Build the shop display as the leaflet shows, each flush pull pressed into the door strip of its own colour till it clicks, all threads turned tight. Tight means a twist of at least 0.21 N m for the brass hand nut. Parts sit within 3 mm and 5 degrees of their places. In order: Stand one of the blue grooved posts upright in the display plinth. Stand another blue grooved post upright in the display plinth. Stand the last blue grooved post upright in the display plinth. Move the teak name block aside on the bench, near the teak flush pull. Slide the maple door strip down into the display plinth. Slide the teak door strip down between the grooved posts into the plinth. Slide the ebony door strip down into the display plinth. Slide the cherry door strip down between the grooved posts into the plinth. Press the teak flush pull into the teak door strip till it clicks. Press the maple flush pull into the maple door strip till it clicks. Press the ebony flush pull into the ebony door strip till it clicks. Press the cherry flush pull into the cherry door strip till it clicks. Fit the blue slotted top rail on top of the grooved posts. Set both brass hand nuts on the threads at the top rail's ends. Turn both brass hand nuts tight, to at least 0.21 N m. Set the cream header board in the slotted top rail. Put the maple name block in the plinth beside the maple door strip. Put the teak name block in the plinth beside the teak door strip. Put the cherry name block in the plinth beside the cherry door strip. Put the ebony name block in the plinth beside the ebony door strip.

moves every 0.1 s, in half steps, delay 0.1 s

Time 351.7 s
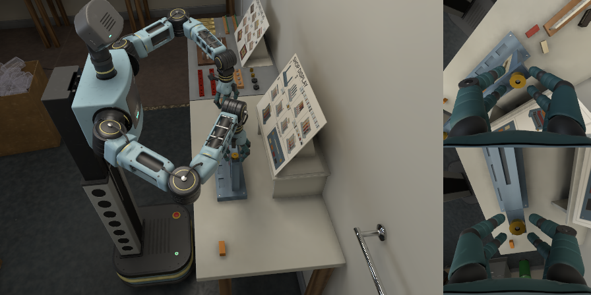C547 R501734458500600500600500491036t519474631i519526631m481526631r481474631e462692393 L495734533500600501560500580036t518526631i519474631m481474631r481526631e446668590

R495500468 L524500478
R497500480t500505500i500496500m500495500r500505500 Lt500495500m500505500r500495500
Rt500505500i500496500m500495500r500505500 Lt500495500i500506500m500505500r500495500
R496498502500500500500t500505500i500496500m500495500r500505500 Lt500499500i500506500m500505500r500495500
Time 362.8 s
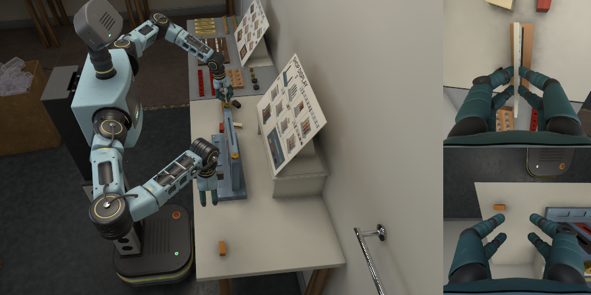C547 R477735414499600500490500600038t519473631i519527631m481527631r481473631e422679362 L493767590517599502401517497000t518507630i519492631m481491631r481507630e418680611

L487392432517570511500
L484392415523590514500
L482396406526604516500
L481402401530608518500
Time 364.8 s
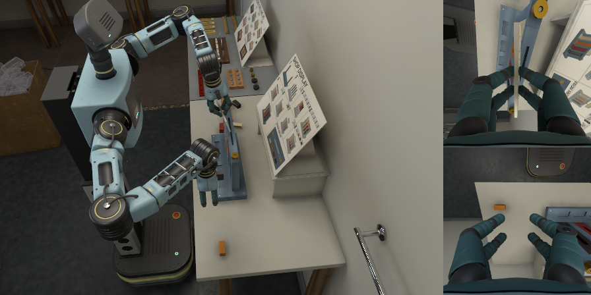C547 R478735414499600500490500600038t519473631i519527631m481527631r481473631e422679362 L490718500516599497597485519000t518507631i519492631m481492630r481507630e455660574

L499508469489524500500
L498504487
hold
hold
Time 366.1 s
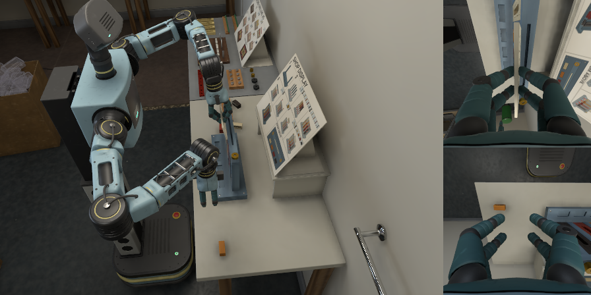C547 R478735414499600500490500600038t519473631i519527631m481527631r481473631e422679362 L490719496515598490599486509000t518507631i519492631m481492630r481507631e456662573

L497498503501500496500
L494498503501500493500
L497500503504498487500
L500504503503496486500
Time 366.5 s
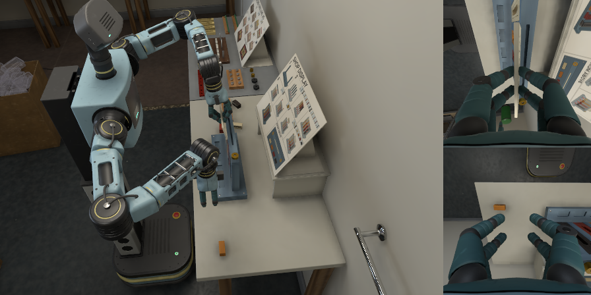C547 R478735414499600500490500600038t519473631i519527631m481527631r481473631e422679362 L490719496518598491598483509000t518507631i519492631m481492630r481507631e456661573

L513510504503498489500
L523514505501498493500
L526518505
L521520504
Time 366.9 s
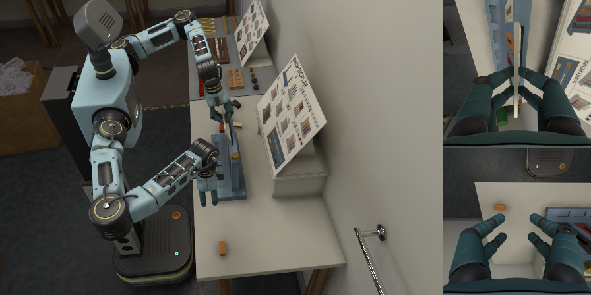C547 R478735414499600500490500600038t519473631i519527631m481527631r481473631e422679362 L493722496523597493597477511000t518507631i519492631m481492630r481507631e456662573

L509516503500500500500
L499512501499500501500
L490508502499502504500
L490506502500502508500
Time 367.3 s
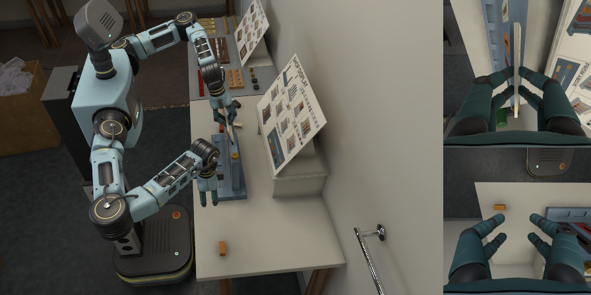C547 R477735414499600500490500600038t519473631i519527631m481527631r481473631e422679362 L494724496522597492597479510000t518507631i519492631m481492630r481507630e457664572

L497504503499502516500
L504502504499502521500
L511502505499502524500e508508483
L511502505499502524500t500481490i500530481m500529480r500472482
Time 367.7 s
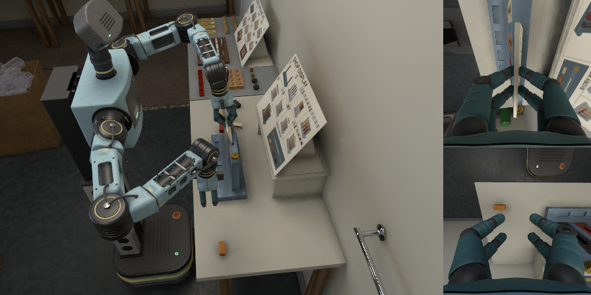C547 R478735414499600500490500600038t519473631i519527631m481527631r481473631e422679362 L495725497512599492599489509000t518507631i519492631m481491630r481507630e458665571

L511502508501502525500
L511502508502502524500
L511504505503500520500
L509508503507500515500
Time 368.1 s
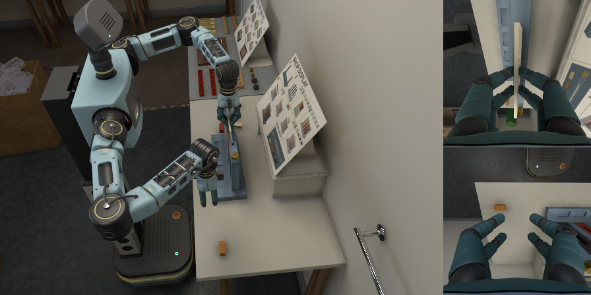C547 R477735413499600500490500600038t519473631i519527631m481527631r481473631e422679362 L497726497496600493600505508000t518507631i519492631m481491630r481507630e459667567

L506512500510500510500
L501512499511500505500
L500512497510500501500
L499510499507500501500
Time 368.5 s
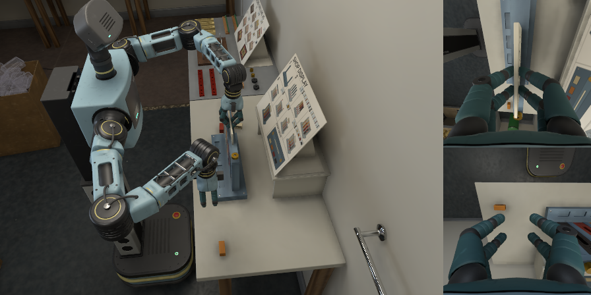C547 R478735414499600500490500600038t519473631i519527631m481527631r481473631e422679362 L498727496492600498599508508000t518507631i519492631m481492630r481507630e461668562

L499508501
hold
hold
hold
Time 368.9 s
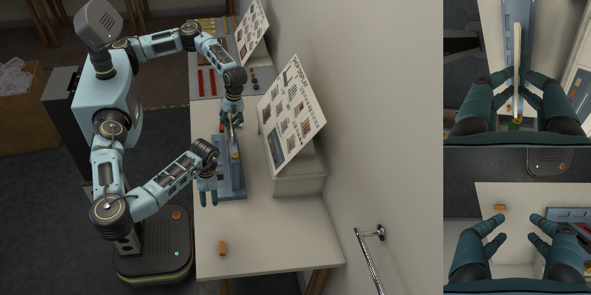C547 R478735414499600500490500600038t519473631i519527631m481527631r481473631e422679362 L498729496491600500599509508000t518508631i519492631m481491630r481508631e461668560

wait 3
Lt500490495i500517492m500516491r500485492
L497500503t500501500i500501500m500499500r500500499
Lt500502500i500498500m500498500r500502500
Lt500504500i500496500m500496500r500504500
Lt500508500i500491499m500491500r500508500
Lt500509500i500490499m500490500r500509500
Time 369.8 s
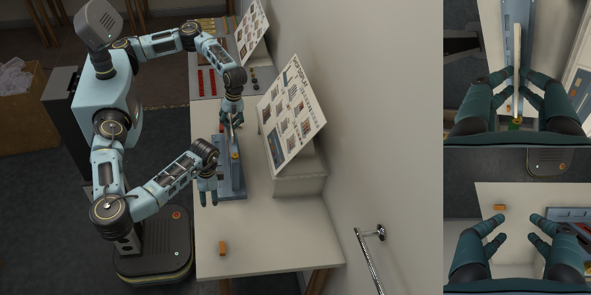C547 R478735414499600500490500600038t519473631i519527631m481527631r481473631e422679362 L498729496491600500599509508009t518512631i519488632m481487630r481512631e461668560

Lt500506500i500494499m500495500r500507500
Lr500503500
hold
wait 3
L499484501t500513500i500487500m500487500r500513500
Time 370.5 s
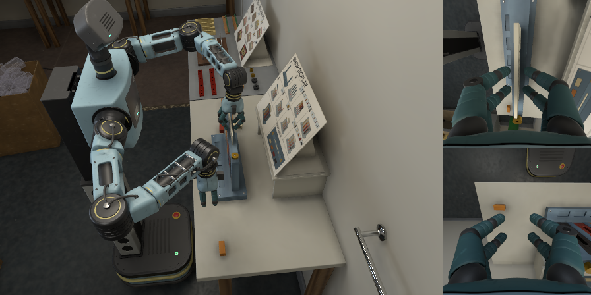C547 R478735414499600500490500600038t519473631i519527631m481527631r481473631e422679362 L498729496491600500599509508021t518518631i519481631m481482630r481518631e461668560

L501458501t500520500i500480500m500480500r500521500
L503430508501492501500r500519500
L506412520502476504500m500488500e493458499
L505416538503450511500
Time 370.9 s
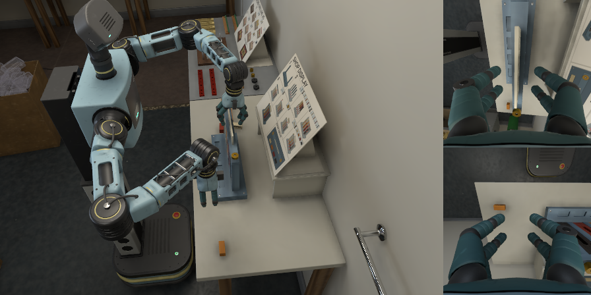C547 R478735414499600500490500600038t519473631i519527631m481527631r481473631e422679362 L499719497491600500599509513057t518537631i519464631m481464631r481536631e461664560

L507434556505424518500
L506462572508404527500
L506488581511394529500e492500531
L506508583513390532500e491508536
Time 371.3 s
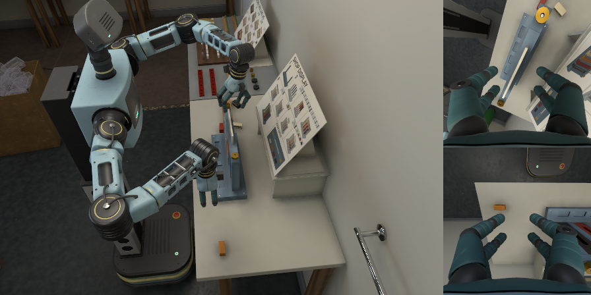C547 R477735414499600500490500600038t519473631i519527631m481527631r481473631e422679362 L500711508479598496578520560060t518538631i519462631m481462631r481538631e459661565

L509522583516388532500e491512536
L510530582518388534500e492520534
L512538580520390531500e494524533
L512546580525390532500e492522528
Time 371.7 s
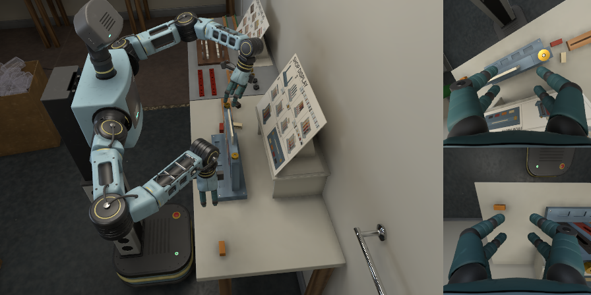C547 R478735414499600500490500600038t519473631i519527631m481527631r481473631e422679362 L502716523465592485510520597060t518538631i519462631m481462631r481538631e457664572

L512554580529392530500
L512562580536394529500
L509572583543396527500
L502586582550400526500
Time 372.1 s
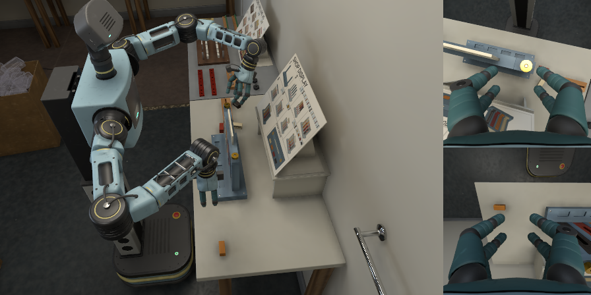C547 R478735414499600500490500600038t519473631i519527631m481527631r481473631e422679362 L504726535460589480454500589060t518538631i519462631m481462631r481538631e456668576

L493602582559404526500e500530503
L488618577564410520500e504532496
L483630570567418514500e507540490
L489634558565430501500e505540486
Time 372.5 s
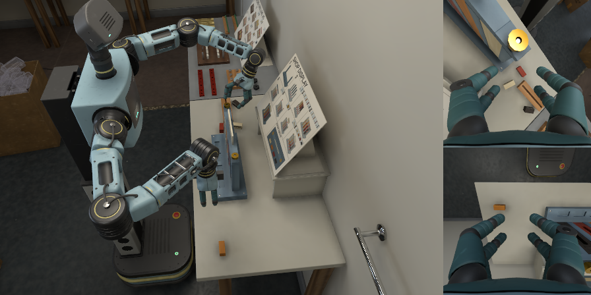C547 R478735414499600500490500600038t519473631i519527631m481527631r481473631e422678362 L503745549457589489418466545060t518538631i519462631m481462631r481538631e456674577

L500632547559446485500e508534483
L521620534549466466500e503530489
L540602519537486450500e499524499
L550578506523502444500e496520507
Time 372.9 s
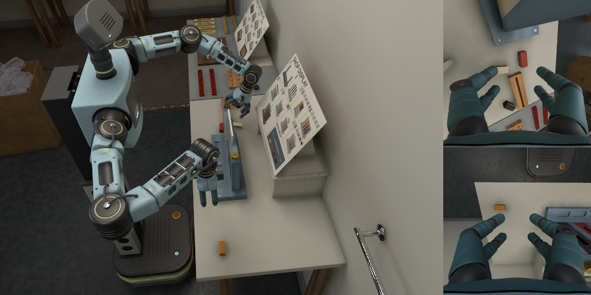C547 R478735414499600500490500600038t519473631i519527631m481527631r481473631e422679362 L506767556470595508406469511060t518538631i519462631m481462631r481538631e457680574

L548552499513510449500e495504509
L534530496506510462500e497502509
L520512497e496496504
hold
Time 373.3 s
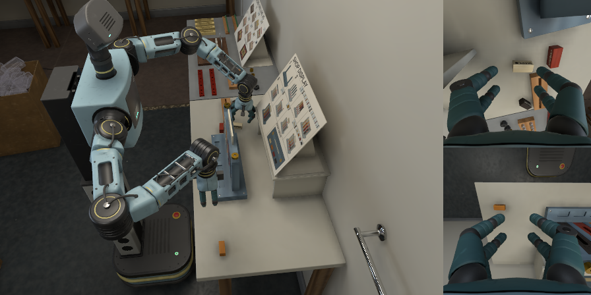C547 R477735414499600500490500600038t519473631i519527631m481527631r481473631e422679362 L513774556493599516401491514060t518538631i519462631m481462631r481538631e456681576

hold
hold
hold
hold
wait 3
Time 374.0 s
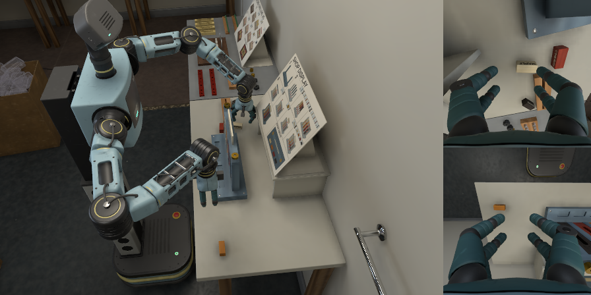C547 R478735414499600500490500600038t519473631i519527631m481527631r481473631e422678362 L513774556494599515401492514060t518538631i519462631m481462631r481538631e456681576

hold
L497498500
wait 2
L490498496497502500500t500499500i500501500m500501500r500499500
L481496493494506503500
L469496489490508504500
L464500491487510507500
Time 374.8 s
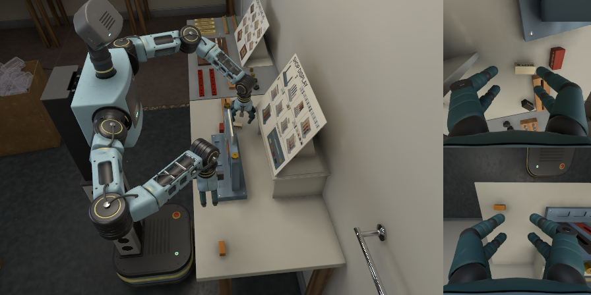C547 R478735414499600500490500600038t519473631i519527631m481527631r481473631e422678362 L511774554494599513402491517059t518537631i519462631m481462631r481538631e456680578

L470512494
L482526499
L490536502499502501500
L494538503
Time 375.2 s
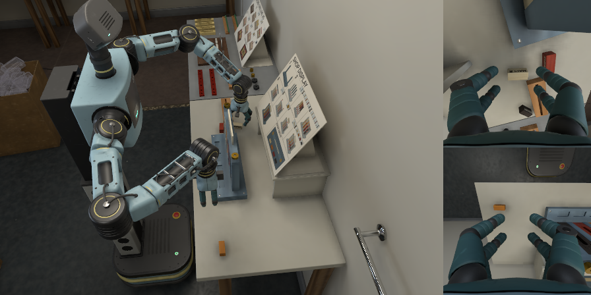C547 R477735414499600500490500600038t519473631i519527631m481527631r481473631e422678362 L507777553492599509403490521059t518537631i519462631m481462631r481538631e454682579

L493538504
L493538504
L494538506
L494536506
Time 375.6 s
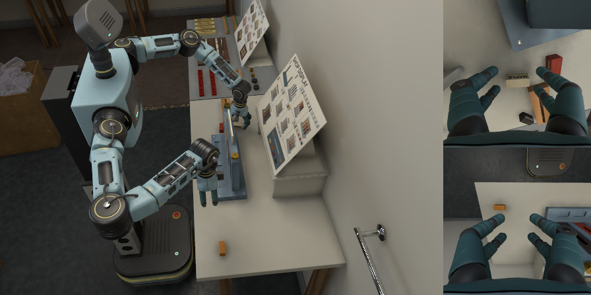C547 R477735414499600500490500600038t519473631i519527631m481527631r481473631e422678362 L507785554491599509403489521059t518537631i519462631m481462631r481538631e455687578

L496530504
L496524502
hold
hold
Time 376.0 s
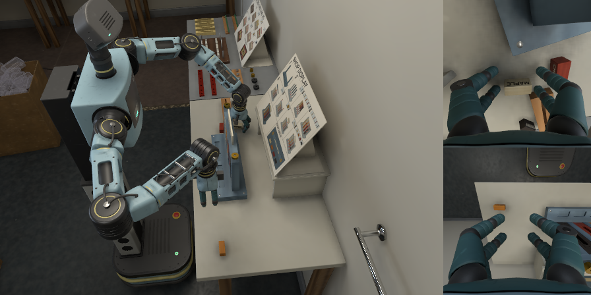C547 R478735414499600500490500600038t519473631i519527631m481527631r481473631e422678362 L506789554491599509403490521059t518537631i519462631m481462631r481538631e455690577

hold
L497500503t500495500i500505500m500505500r500495500
hold
Lt500495500i500505500m500505500r500495500
Lt500499500i500501500m500501500r500499500
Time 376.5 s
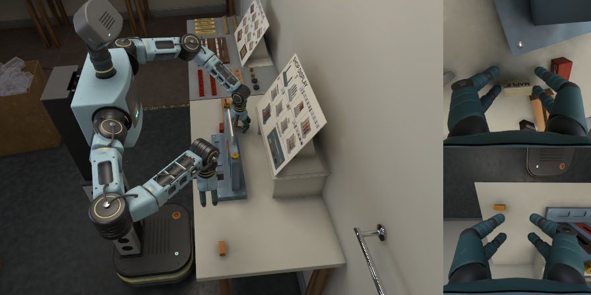C547 R478735414499600500490500600038t519473631i519527631m481527631r481473631e422678362 L506789555491599509403490521051t518533631i519466631m481466631r481534631e455690577

Lt500493499i500510499m500510499r500490499
Lt500498500i500502500m500503500r500497500
Lt500491499i500513498m500514498r500486498
Lt500502500i500498500m500501500r500499500
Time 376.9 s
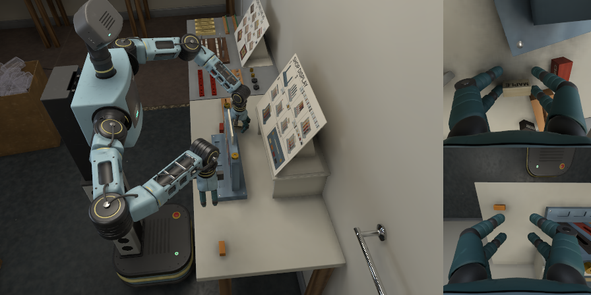C547 R478735414499600500490500600038t519473631i519527631m481527631r481473631e422678362 L506789555492599509403490521040t518528631i519472630m481469631r481531631e455690577

hold
Lt500504501i500494501m500501500r500499500
Li500497501
Lm500502500
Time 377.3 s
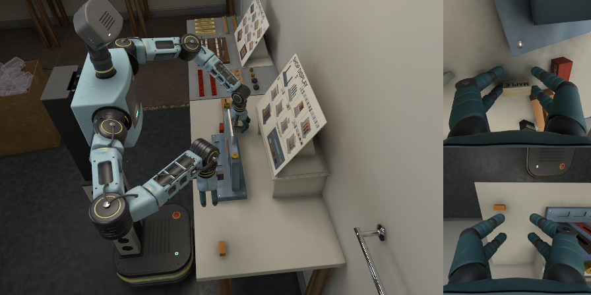C547 R478735414499600500490500600038t519473631i519527631m481527631r481473631e422678362 L506789555492599509403490521045t518530631i519470631m481468631r481532631e455690577

Lm500503500r500497500
hold
L497496500
L499476499m500503500r500496500e504482501
L501456496m500504500
L503438494499498501500
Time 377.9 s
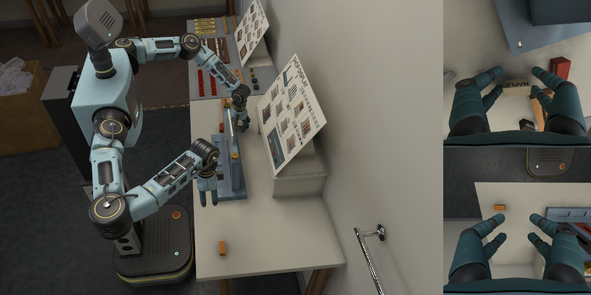C547 R478735414499600500490500600038t519473631i519527631m481527631r481473631e422678362 L507786554492599509403490521045t518530631i519469631m481468631r481532631e455687577

L500434497497492503500r500496499
L493436502489470509500
L482440507478446515500m500505499
L465440513459434522500r500496499e463486559
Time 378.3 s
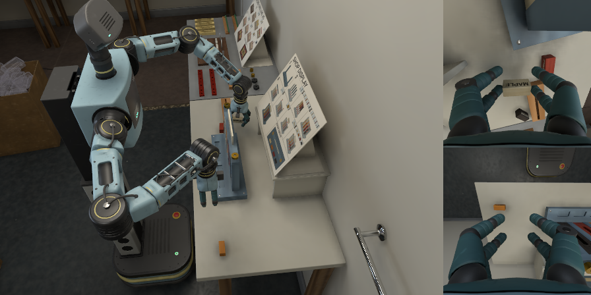C547 R478735414499600500490500600038t519473631i519527631m481527631r481473631e422678362 L505774554486599499401486502045t518530631i519469631m481468631r481531631e453682582

L448440517445438525500r500495499e441492579
L428444517440470517500m500505499
L415452510443508501500
L401468499460552487500
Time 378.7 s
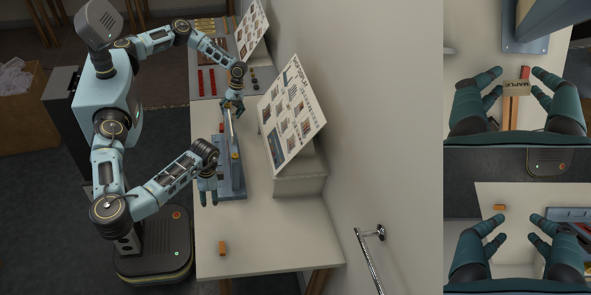C547 R478735414499600500490500600038t519473631i519527631m481527631r481473631e422678362 L495766555481593468403477491045t518530631i519469631m481468631r481531631e441681597

L394484487480584475500m500506499
L396500475499604469500
L403510465511612466500r500494500e481484515
L418516452519614463500
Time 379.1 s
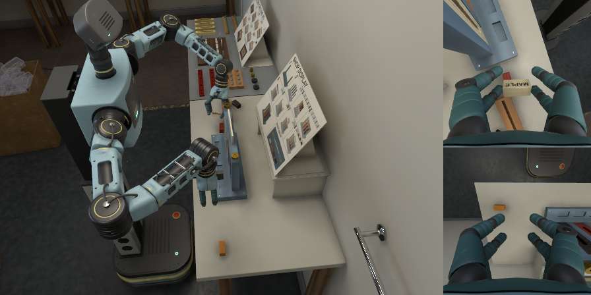C547 R477735414499600500490500600038t519473631i519527631m481527631r481473631e422679362 L478764552480594474411494545045t518530631i519469631m481469631r481531631e431680604

L435520438523612461500m500506499
L463524415524606454500r500494499
L488526397524598449500
L509530389520582450500m500507499
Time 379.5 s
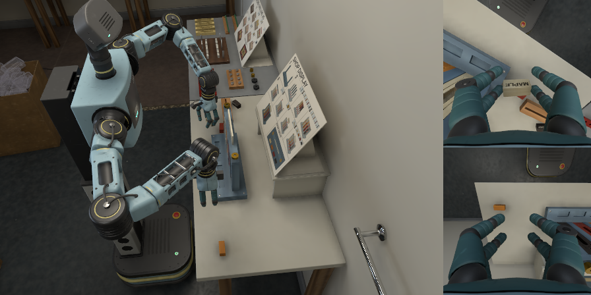C547 R477735414499600500490500600038t519473631i519527631m481527631r481473631e422679362 L471769540497600497455501589045t518530631i519469631m481469631r481531631e438678599

L522532393515564453500r500493499e580516416
L526534415509546462500e563520425
L524530437504530470500
L515520464501516482500
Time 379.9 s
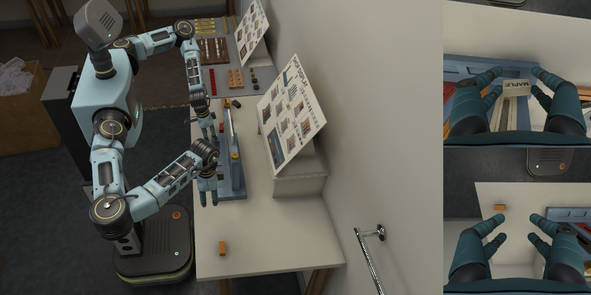C547 R478735414499600500490500600038t519473631i519527631m481527631r481473631e422679362 L476774524521598503487500599045t518530631i519469631m481469631r481531631e450681587

L505510486
hold
Lm500508499
Lr500493498
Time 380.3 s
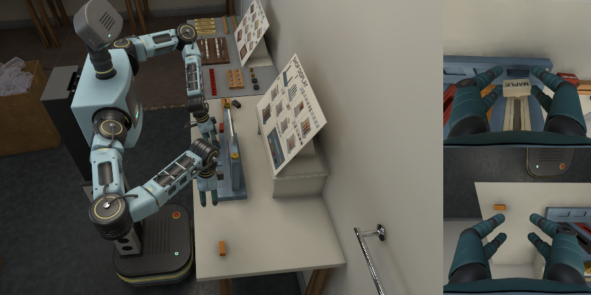C547 R477735414499600500490500600038t519473631i519527631m481527631r481473631e422679362 L477776522524597502490501599045t518530631i519469631m481469631r481531631e451683585

hold
Lr500492498
hold
hold
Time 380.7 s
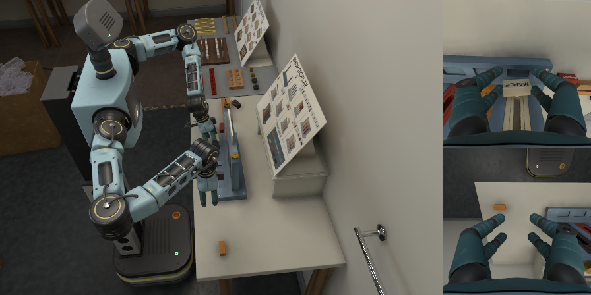C547 R478735414499600500490500600038t519473631i519527631m481527631r481473631e422679362 L477776522524597502489501599045t518530631i519469631m481469631r481531631e451683585

L499506501r500492499
L499512501
L499524501m500509498
L499530501501500499500
L497530503
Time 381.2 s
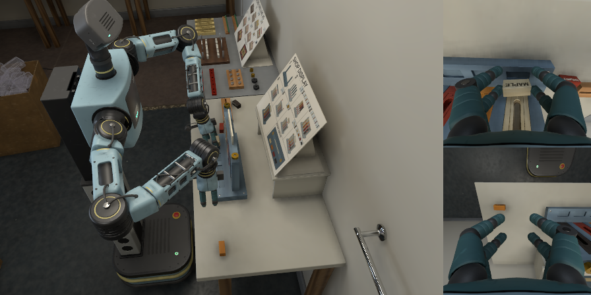C547 R478735414499600500490500600038t519473631i519527631m481527631r481473631e422679362 L477779522524597502490501599045t518530631i519469631m481469631r481531631e451685584

L497524503
L499514504504500498500r500491499
L497508506508500500500
L496506504514500500500
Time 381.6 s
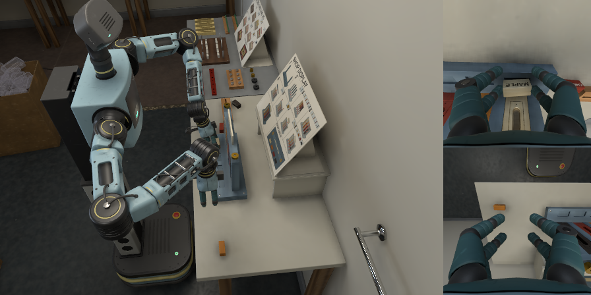C547 R478735414499600500490500600038t519473631i519527631m481527631r481473631e422679362 L477783522525597504490498599045t518530631i519469631m481469631r481531631e452687582

L494504500517500502500
L494504497513500507500r500491499
L494502497507500513500
L499500499502498518500
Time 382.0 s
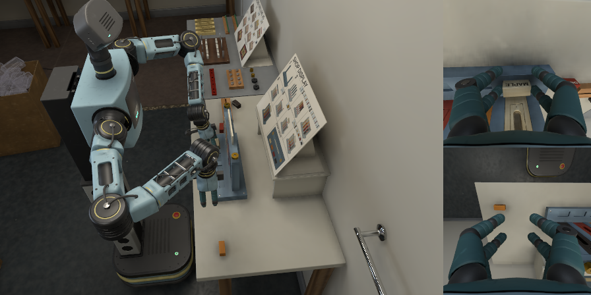C547 R478735414499600500490500600038t519473631i519527631m481527631r481473631e422679362 L476784522521597512490490599045t518530631i519469631m481469631r481531631e454687578

L503500500498500523500m500510499
L506502500498500523500
L506502500498500520500e505494491
L504502501r500490498
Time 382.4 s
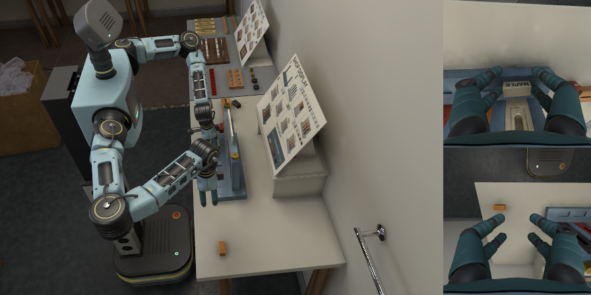C547 R477735414499600500490500600038t519473631i519527631m481527631r481473631e422679362 L477783522509599511491490599045t518530631i519469631m481470631r481532632e455687577

hold
hold
Lr500489498
hold
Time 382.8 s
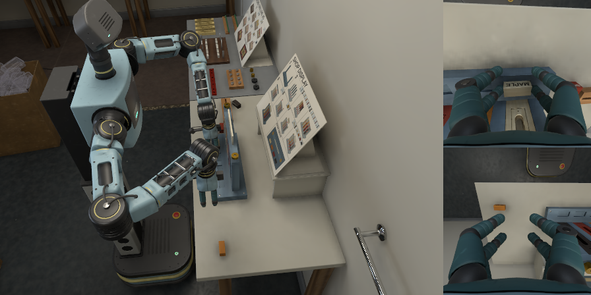C547 R477735414499600500490500600038t519473631i519527631m481527631r481473631e422679362 L477783522506599511491490599045t518530631i519469631m481470631r481532631e455686577

L500504503m500508499
Lr500488498
hold
Lr500488497
hold
Lr500487497
Rt500494500i500505500m500506500r500494500 Lt500506500i500494500m500501500r500493498
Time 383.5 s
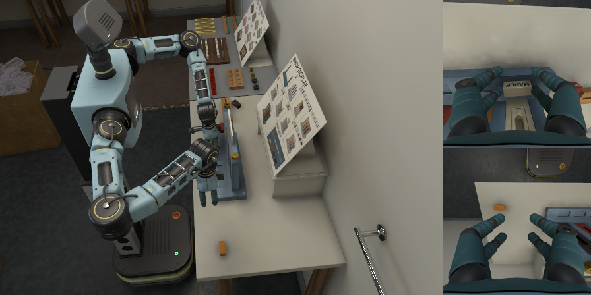C547 R477735414499600500490500600038t519473631i519527631m481527631r481473631e422679362 L477783522506599510491490599045t518530631i519469631m481470631r481532631e455686577

Rt500486500i500514500m500514500r500486500 Lt500508500i500492500m500498501r500497499
Ri500513500 Lm500496501r500498499
Rm500510500 Lm500495501r500499500
Lm500493501r500499500
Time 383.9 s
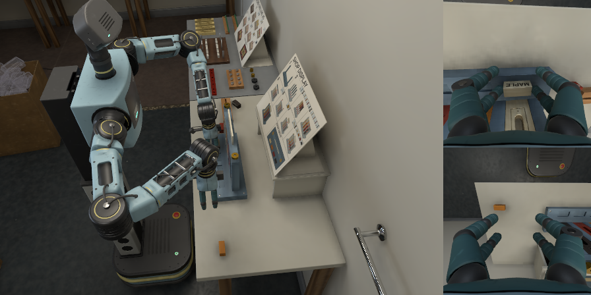C547 R477735414499600500490500600063t519460631i519539631m481539631r481461631e422679362 L477783522506599510491490599059t518538631i519462631m481469631r481533631e455686577

Lm500492501r500501500
Lm500490501r500501500
Rr500499500 Lm500489500r500502500
Lm500488500r500503500
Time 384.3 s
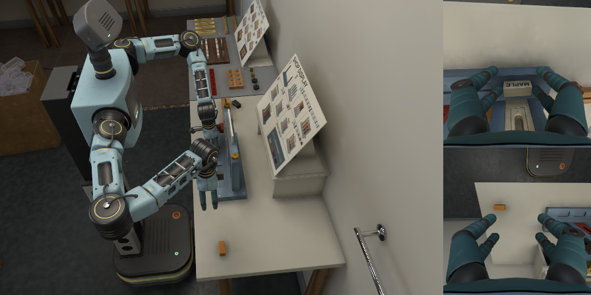C547 R477735414499600500490500600065t519459631i519540631m481541631r481460631e422679362 L477783522507599511491490599060t518538631i519462631m481467631r481534631e455686577

Lm500487500r500504500
Lm500488500
Lm500488501
hold
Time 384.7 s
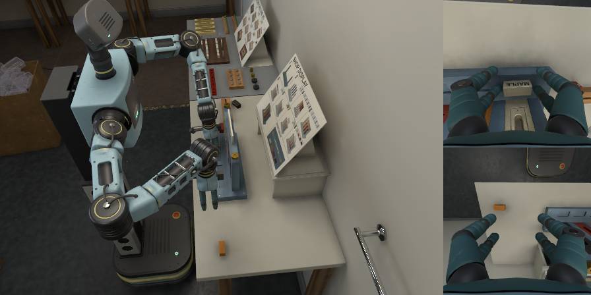C547 R477735414499600500490500600065t519459631i519540631m481541631r481459631e422679362 L477783522507599510491490599060t518538631i519462631m481462631r481538631e455686577

Lm500489501
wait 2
R499502499 L499500499
R498520490500502497500 L497478497
R498542479 L493450496m500493500
R498570465501504493500 L486416509501506499500m500501500
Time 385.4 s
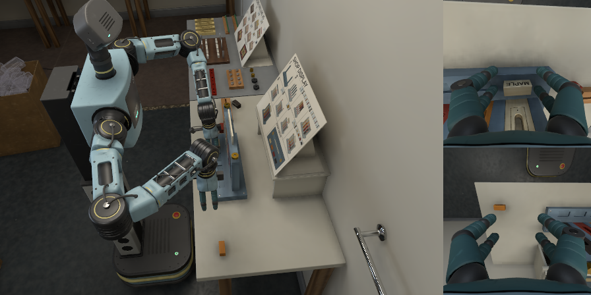C547 R478737413500600500491500600065t519459631i519541631m481541631r481459631e420679361 L477782522506599511491490599060t518538631i519462631m481454631r481538631e455685578

R498592453500504489500 L475394529501510499500m500507500
R497608445501504484500 L469386561500510500500m500508500
R497616442500502483500 L467388590499508504500e426434595
R499612443501500482500 L466398614497504509500e398442610
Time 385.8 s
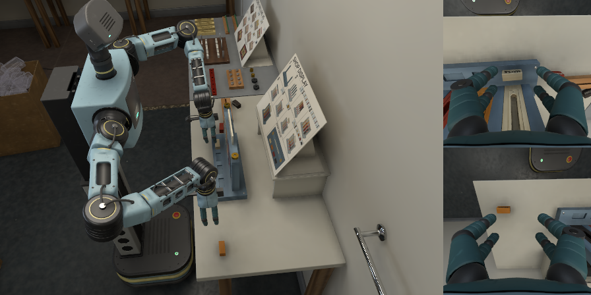C547 R478753405505600501493500600065t519459631i519541631m481541631r481459631e415677360 L473764527508599510496490599060t518538631i519462631m481459631r481538631e447674590

R497604448501498482500 L467408627496500513500e378460607
R498584456501498484500 L468416635493496513500e358484602
R498562468500498489500 L470420638492494511500e348502587
R498536482500498492500 L470426635492492509500e344514570
